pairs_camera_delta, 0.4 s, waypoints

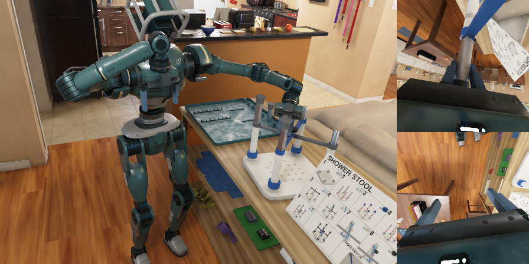R -131 -98 1070, -4 88 48, 81 -26 53, 110. L 346 3 1253, -26 93 -26, 94 19 -27, 31. Base. Camera 909, 4 -88 -48

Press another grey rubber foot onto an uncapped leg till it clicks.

R: position x=+0 y=+0 z=+0 | L: position x=+0 y=-1 z=+1 grip=+23 | base forward=+0 left=+0 turn_left=+0.0
